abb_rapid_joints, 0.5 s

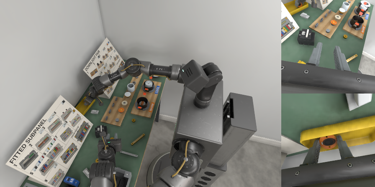R joints 92 1 -123 48 -47 -7 -30, 790 -128 13, 57 -5 -82, 9 100 0, 41. L joints 83 63 -84 136 -35 -4 -90, 450 146 160, 30 -78 -54, -93 -36 0, 30. Torso joints 707. Base. Camera 148 536 1024, 21 -63 -75, -95 -30 -2
T_ROB_R: MoveAbsJ [92.2,1.1,-123.3,48.1,-46.9,-6.8,-30.4], vmax, fine, tool0;
T_ROB_R: g_MoveTo 41.0;
T_ROB_L: MoveAbsJ [82.6,62.8,-83.5,135.5,-35.2,-4.5,-90.0], vmax, fine, tool0;
T_ROB_L: g_MoveTo 29.9;
Set_torso [706.9];
Set_base [0.0,0.0,0.0];

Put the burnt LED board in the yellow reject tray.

T_ROB_R: MoveAbsJ [92.2,1.2,-123.2,48.2,-46.9,-6.9,-30.3], vmax, fine, tool0;
T_ROB_R: g_MoveTo 49.0;
Set_base [0.1,0.0,0.0];
